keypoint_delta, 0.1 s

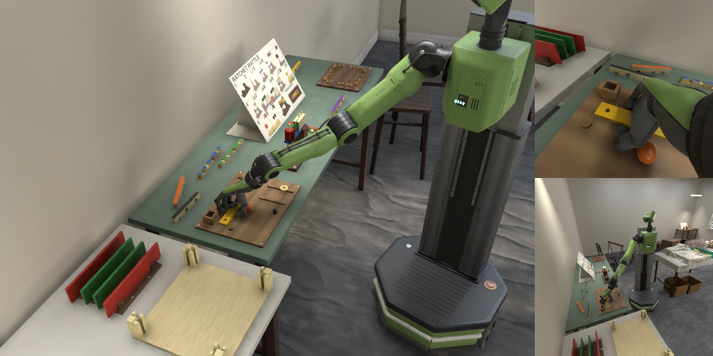R -177 1132 1272, -18 90 -38, -91 -1 41, 24, tips 16 20 107, 16 74 108, 6 44 75, -10 40 66. Base. Camera 1131, -3 61 79, 100 5 0

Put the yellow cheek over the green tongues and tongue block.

R500501501505501497497501501t500500500i500500500m500500500r500500500
